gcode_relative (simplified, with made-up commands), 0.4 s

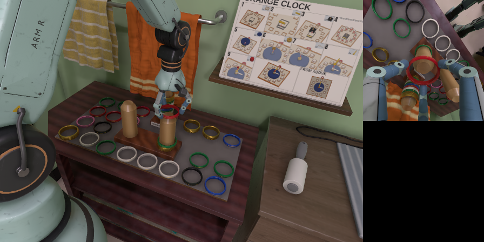R 418 -105 966, 0 0 -100, -28 96 0, 68, tips 0 -43 146, 36 21 146, -36 20 146. Base. Camera -165 -337 1411, 75 24 -62, 36 -93 8

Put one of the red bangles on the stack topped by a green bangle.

G91 G1 X1.0 Y1.4 Z-39.1 A0.0 B0.0 C0.0 S53.6
M100 (index) -1.5 0.6 0.0
